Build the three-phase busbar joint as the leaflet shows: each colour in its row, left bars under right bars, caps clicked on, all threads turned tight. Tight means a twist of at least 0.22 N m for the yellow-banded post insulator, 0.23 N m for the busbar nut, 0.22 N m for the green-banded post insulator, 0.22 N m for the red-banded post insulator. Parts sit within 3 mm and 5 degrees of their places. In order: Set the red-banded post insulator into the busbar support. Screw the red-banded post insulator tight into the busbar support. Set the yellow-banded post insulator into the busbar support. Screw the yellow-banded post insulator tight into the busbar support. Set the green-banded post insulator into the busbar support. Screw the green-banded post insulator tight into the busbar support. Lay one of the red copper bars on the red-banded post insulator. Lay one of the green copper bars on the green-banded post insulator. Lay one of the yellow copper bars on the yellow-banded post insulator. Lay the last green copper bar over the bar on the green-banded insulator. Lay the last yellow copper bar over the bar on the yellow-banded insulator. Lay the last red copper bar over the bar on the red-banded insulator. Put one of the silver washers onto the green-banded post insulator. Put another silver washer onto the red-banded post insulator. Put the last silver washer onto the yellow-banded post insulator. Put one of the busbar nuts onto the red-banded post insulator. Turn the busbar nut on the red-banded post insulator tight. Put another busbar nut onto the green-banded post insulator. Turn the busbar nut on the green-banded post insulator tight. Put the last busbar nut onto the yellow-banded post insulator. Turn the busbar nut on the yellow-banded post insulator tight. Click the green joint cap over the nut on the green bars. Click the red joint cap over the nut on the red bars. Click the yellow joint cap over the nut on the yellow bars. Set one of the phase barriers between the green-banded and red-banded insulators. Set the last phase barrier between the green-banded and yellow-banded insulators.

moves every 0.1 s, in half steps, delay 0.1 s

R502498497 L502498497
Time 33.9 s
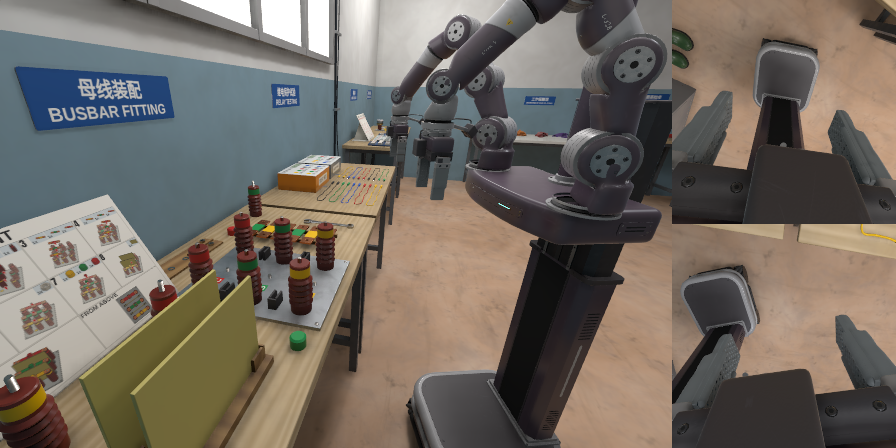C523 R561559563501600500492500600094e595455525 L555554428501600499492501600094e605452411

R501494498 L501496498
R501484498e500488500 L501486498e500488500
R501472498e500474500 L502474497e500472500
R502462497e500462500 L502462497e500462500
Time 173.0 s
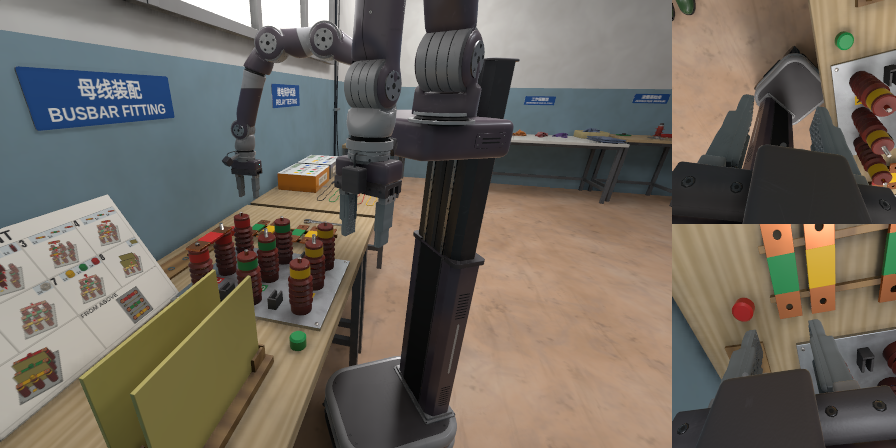C523 R422589521500600499597500475047e451469517 L512555367500600499423500564056e521429378

R509592514502502501500
R505562504
R503530500
R503508500
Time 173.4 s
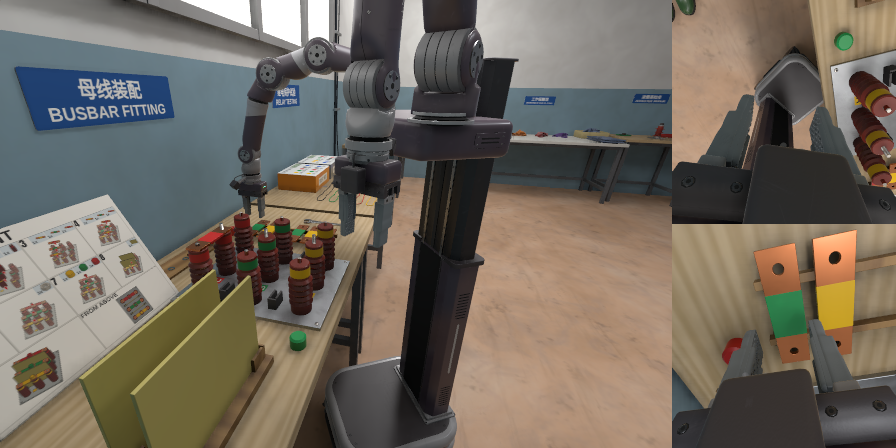C523 R423609526501600499596499474047e450487520 L511555367500600499423500564056e521429378

hold
hold
hold
hold
hold
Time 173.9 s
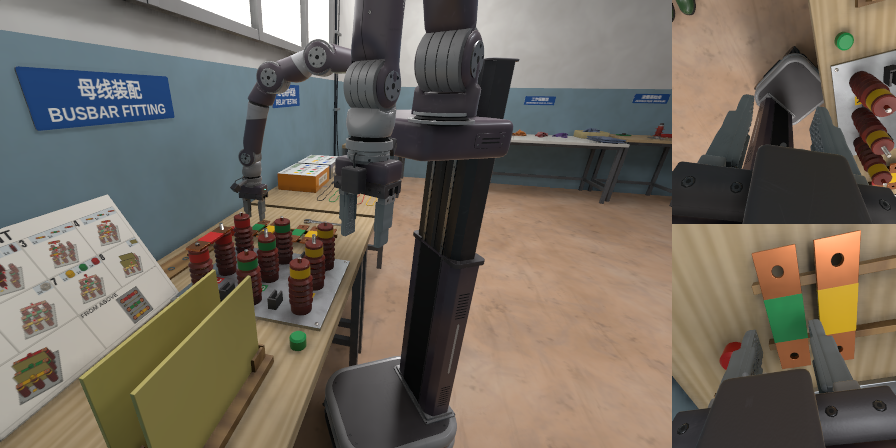C523 R423610526500600500597500474047e450488520 L512555367500600499423500564056e521429378

R501498498
hold
hold
hold
R503514500
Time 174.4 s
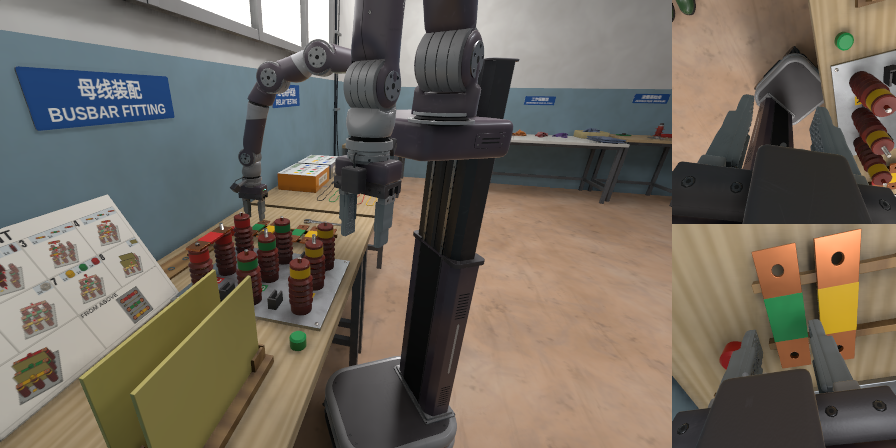C523 R423610526500600500597500474047e450488520 L512555367500600499423500564056e521429378

R506528499
R508536499
R506536499
R504532501
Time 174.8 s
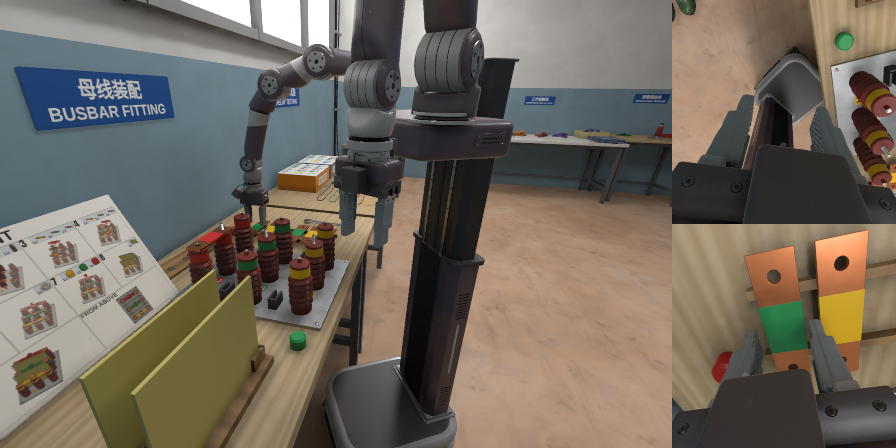C523 R424616525500600500597500474047e450494520 L512555367500600499423500564056e521429378

R504524501
R503512500
hold
hold
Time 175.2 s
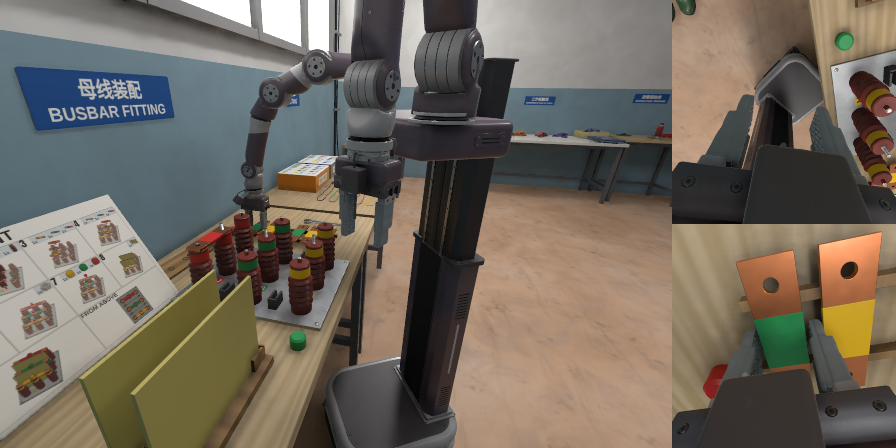C523 R424621525500600500597500474047e451499520 L512555367500600499423500564056e521429378

R503498500500498500488
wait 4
R502498501500500500493
R502498501500500500504
hold
hold
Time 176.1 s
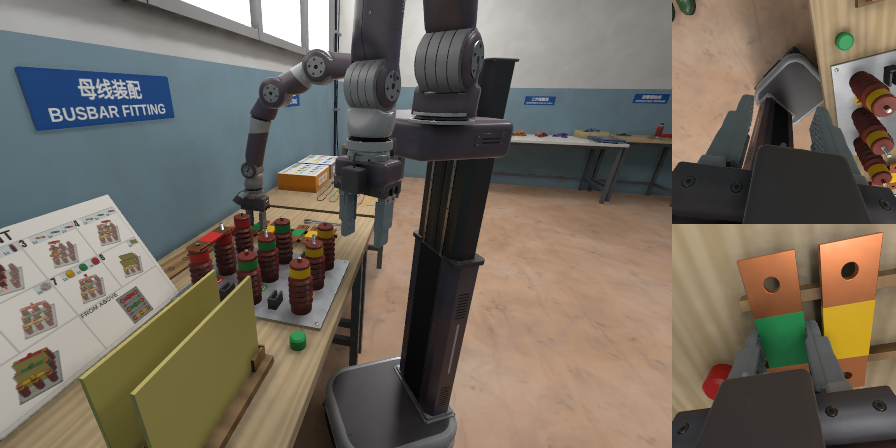C523 R424621525500600500597500475040e451499520 L512555367500600499423500564056e521429378

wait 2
R503476500
R502446497
R503408490
R505382479
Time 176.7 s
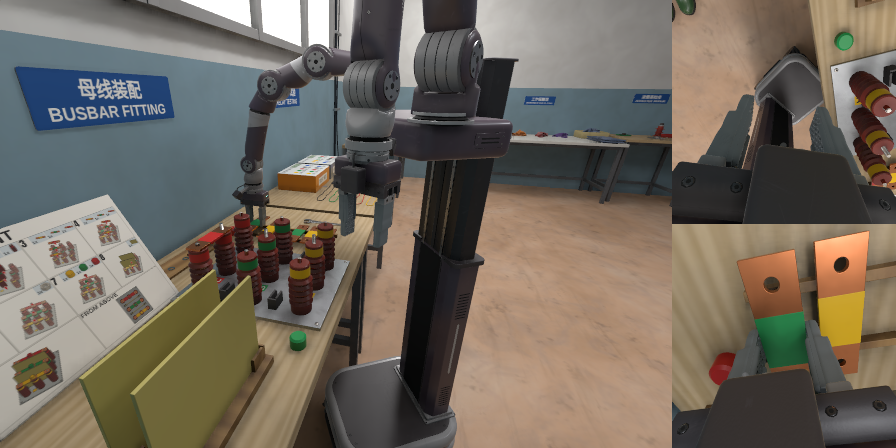C523 R424614525500600500597500475040e450494520 L511555367500600499423501564056e521429378

R513372458
R520378435
R526394410
R530416391
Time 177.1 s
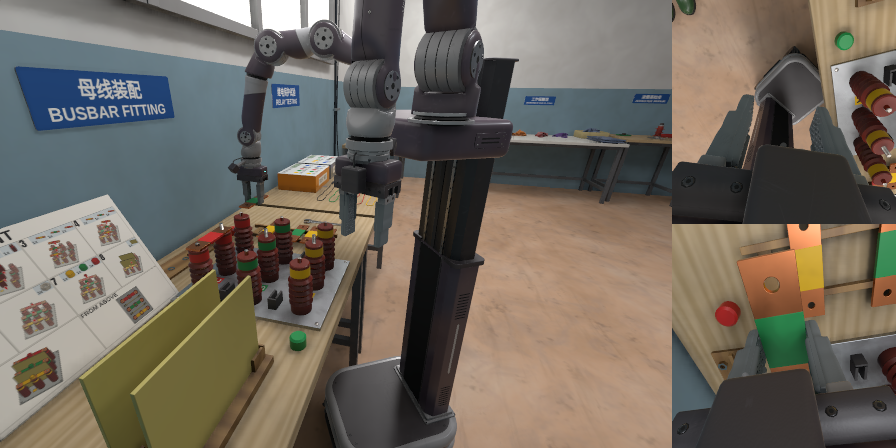C523 R427588514499600500597501474040e451468513 L512555367500600499423501564056e521429378

R533438379
R536456371
R537474366498498499500
R537486364
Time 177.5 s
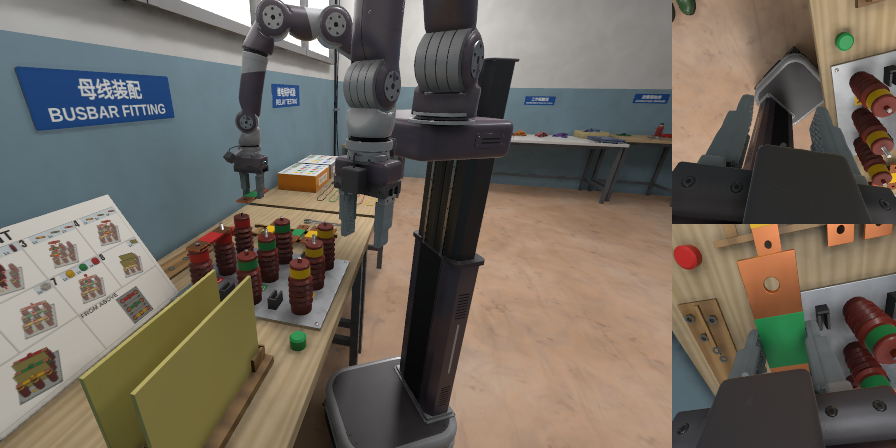C523 R434577488499600501597501475040e457454494 L512555367500600499423501564056e521429378

R538492362
R538496362
R538498362
R538500365
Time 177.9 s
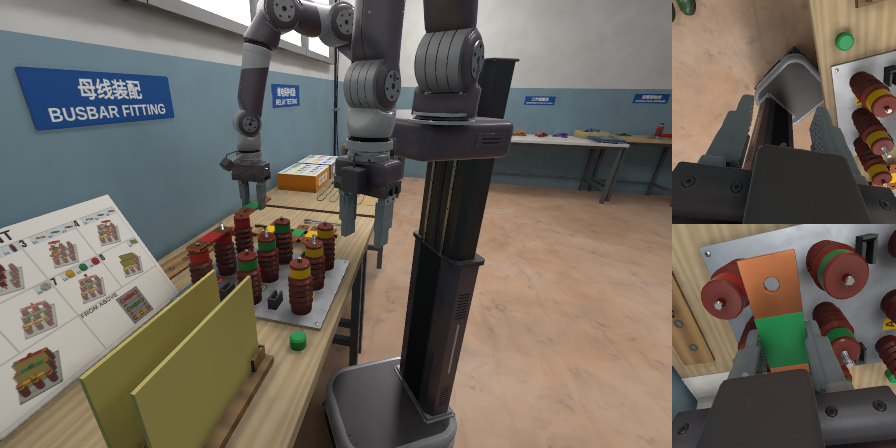C523 R441576459500600501597501475040e464454473 L512555366500600499423500564056e521429378

R538502369
R534504381
R525508414
R516510447
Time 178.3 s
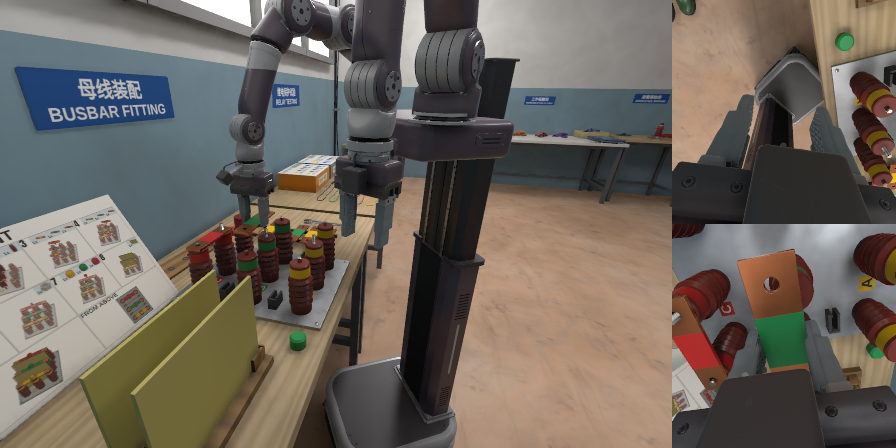C523 R448577432499600501597501475040e472458456 L512555366500600499423500564056e521429378

R508506476
hold
R502496501498500499500
hold
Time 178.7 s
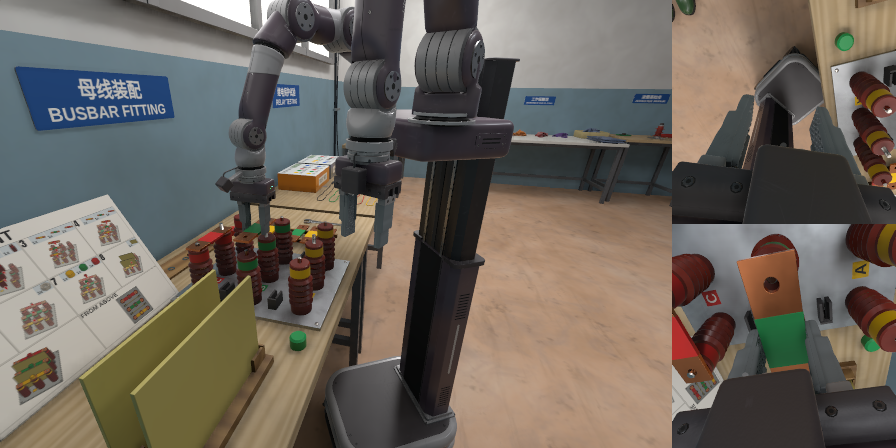C523 R449579427500600500597500475040e475461452 L512555366500600499423500564056e521429378

hold
hold
R500496503
R501496506
hold
